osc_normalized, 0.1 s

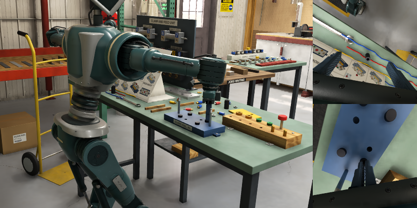R 379 -308 50, 1 -1 -100, 76 65 0, 4. L 279 362 174, 0 0 -100, -32 95 0, 110. Base. Camera -628 -1303 506, 57 77 -28, 81 -59 3

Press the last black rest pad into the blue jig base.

[0.000, 0.000, 0.014, 0.000, 0.000, 0.000, 0.87, 0.000, 0.000, 0.000, 0.000, 0.000, 0.000, -1.00, 0.000, 0.000, 0.000]
